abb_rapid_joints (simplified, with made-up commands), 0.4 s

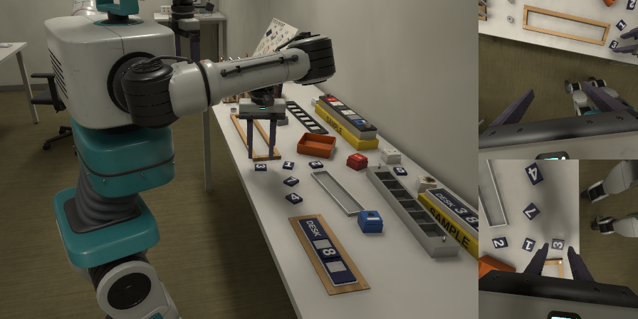R joints 97 11 -108 91 -83 73 20, 437 -4 51, 0 0 -100, -85 53 0, 50. L joints -16 125 33 124 -55 81 -134, 337 284 244, 0 0 -100, 0 -100 0, 128. Torso joints 388. Base. Camera -151 -855 568, 46 76 -46, 86 -51 0
T_ROB_R: MoveAbsJ [97.1,10.9,-108.2,90.9,-83.2,73.2,19.6], v10, fine, tool0;
T_ROB_R: g_MoveTo 49.7;
T_ROB_L: MoveAbsJ [-16.4,125.4,32.6,123.9,-55.2,81.0,-133.7], v10, fine, tool0;
T_ROB_L: g_MoveTo 128.0;
Set_torso [388.4];
Set_base [0.0,0.0,0.0];

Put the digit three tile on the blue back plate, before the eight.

T_ROB_R: MoveAbsJ [96.4,10.7,-109.4,90.4,-83.7,71.9,19.4], v20, fine, tool0;
T_ROB_L: MoveAbsJ [-16.6,125.3,32.5,124.1,-55.4,80.7,-133.6], v10, fine, tool0;
Set_torso [390.4];
Set_base [0.2,0.0,0.0];
